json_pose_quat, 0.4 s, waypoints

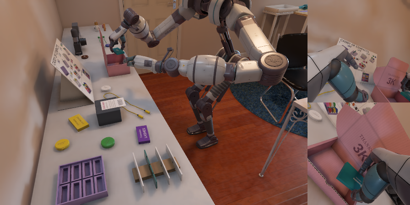R 718 -173 948, 6 -29 -96, 98 20 0, 34, tips 21 19 153, 22 92 155, 9 55 79. L 688 215 990, 30 -87 -39, -91 -14 -38, 51, tips 22 -9 153, 22 -106 154, 8 -54 93. Base. Camera 905 1279 1448, -25 -79 -56, -95 32 -2
{"right": {"position": [0.718, -0.173, 0.948], "rotation": [0.114, 0.626, 0.766, -0.095], "gripper": 0.034, "thumb": [0.021, 0.019, 0.153], "index": [0.022, 0.092, 0.155], "middle": [0.009, 0.055, 0.079]}, "left": {"position": [0.688, 0.215, 0.990], "rotation": [0.217, 0.560, -0.617, 0.508], "gripper": 0.051, "thumb": [0.022, -0.009, 0.153], "index": [0.022, -0.106, 0.154], "middle": [0.008, -0.054, 0.093]}, "base": [0.000, 0.000, 0.000]}

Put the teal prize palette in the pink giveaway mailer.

{"right": {"position": [0.719, -0.120, 0.949], "rotation": [0.118, 0.702, 0.692, -0.121], "gripper": 0.019, "thumb": [0.022, 0.035, 0.151], "index": [0.024, 0.077, 0.152], "middle": [0.009, 0.055, 0.078]}, "left": {"position": [0.689, 0.216, 0.991], "rotation": [0.217, 0.560, -0.618, 0.508], "thumb": [0.022, -0.010, 0.153], "middle": [0.009, -0.054, 0.093]}}
